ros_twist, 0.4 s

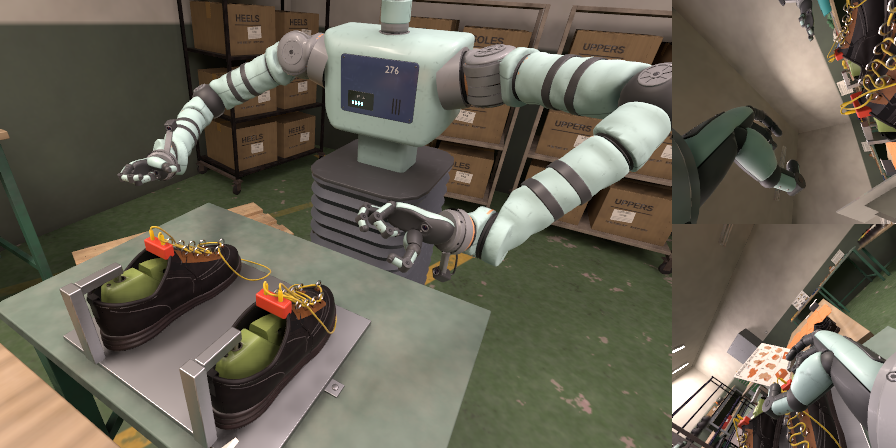R 536 -224 207, 25 95 17, 97 -25 -2, 25, tips 13 14 91, 13 65 91, 5 37 62. L 551 217 232, 98 -16 -9, 10 85 -52, 25, tips 13 -13 91, 14 -66 91, 6 -36 62. Base. Camera 927 361 491, -76 -41 -50, -50 86 6

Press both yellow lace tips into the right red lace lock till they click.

finished: true
